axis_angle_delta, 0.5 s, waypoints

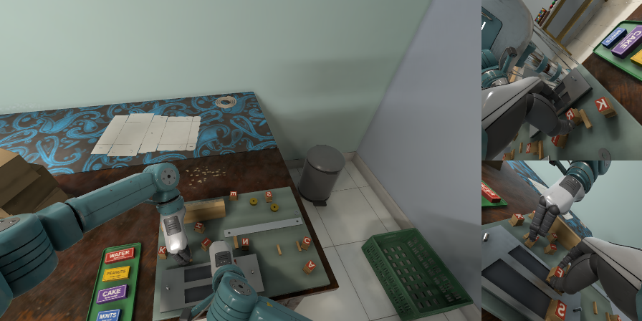R 348 -2 808, 14 0 -99, 99 0 14, 8, tips 15 30 124, 16 62 125, 7 45 64. L 404 90 808, 2 -13 -99, 99 12 0, 19, tips 14 -23 124, 15 -71 125, 7 -43 74. Base. Camera 130 -14 1420, 69 -12 -72, -18 -98 0

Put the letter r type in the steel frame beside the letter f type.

right position: 0.3 -0.9 -0.6; rotation: 0.22 0.73 0.65 0.7; gripper: 0.0; thumb: 0.1 1.0 -0.3; index: 0.1 -0.8 -0.3; middle: 0.0 0.0 0.0
left position: 0.0 0.0 0.0; thumb: 0.0 0.0 0.0; index: 0.0 0.1 0.0; middle: 0.0 0.0 -0.1
base: -0.1 0.0 0.0
